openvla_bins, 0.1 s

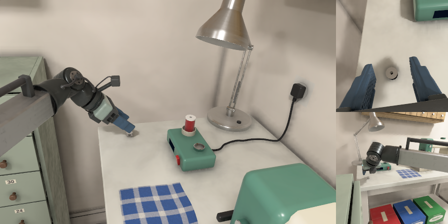R -131 34 798, 60 50 62, 42 46 -78, 51. Camera 1336, 8 -87 -48

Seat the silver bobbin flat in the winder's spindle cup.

127 128 128 128 128 128 139
